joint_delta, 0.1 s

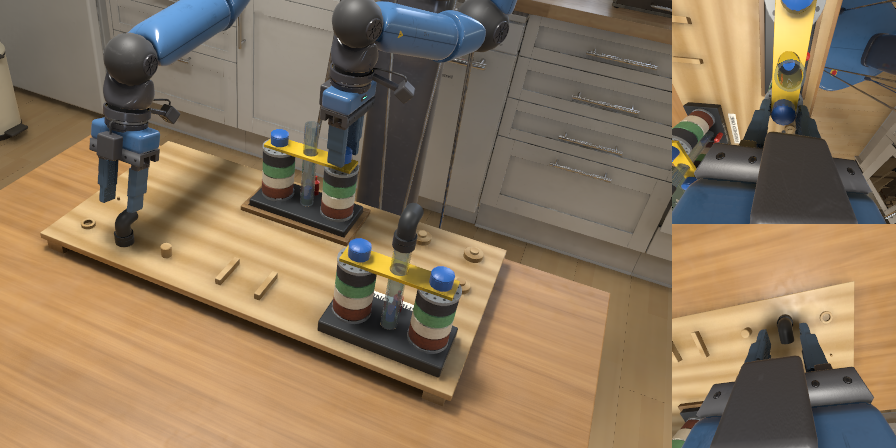R joints 1 26 60 0 -71 0, 644 -228 118, 26 -1 -97, -1 -100 0, 43. L joints -25 4 104 0 -107 -71, 421 58 182, 0 0 -100, -99 10 0, 39. Torso joints 790. Base. Camera 1306 383 741, -75 -27 -60, -40 91 8

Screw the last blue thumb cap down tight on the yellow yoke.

L500501498500500770500 B500500500
